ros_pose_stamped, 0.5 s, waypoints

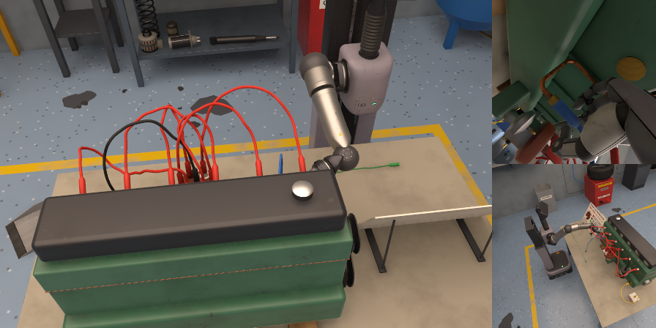R 588 -398 205, -28 -94 -20, 96 -26 -11, 16, tips 14 20 91, 14 59 91, 6 37 61, -8 34 54. Base. Camera 1333 -521 1102, -69 4 -72, 10 99 -4
pose: {position: {x: 0.5883, y: -0.3985, z: 0.2053}, orientation: {x: 0.593, y: 0.500, z: -0.526, w: 0.348}}
gripper: {position: 0.0159}
thumb: {thumb_x: 0.0139, thumb_y: 0.0195, thumb_z: 0.0907}
index: {index_x: 0.0143, index_y: 0.0593, index_z: 0.0915}
middle: {middle_x: 0.0056, middle_y: 0.0366, middle_z: 0.0612}
ring: {ring_x: -0.0081, ring_y: 0.0345, ring_z: 0.0541}
base: {forward: 0.0000, left: 0.0000, turn_left: 0.000}

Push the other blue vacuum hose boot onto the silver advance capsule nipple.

pose: {position: {x: 0.5916, y: -0.3781, z: 0.2127}, orientation: {x: 0.595, y: 0.502, z: -0.525, w: 0.346}}
gripper: {position: 0.0161}
thumb: {thumb_x: 0.0138, thumb_y: 0.0197, thumb_z: 0.0907}
index: {index_x: 0.0144, index_y: 0.0597, index_z: 0.0919}
middle: {middle_x: 0.0056, middle_y: 0.0370, middle_z: 0.0623}
ring: {ring_x: -0.0082, ring_y: 0.0342, ring_z: 0.0553}
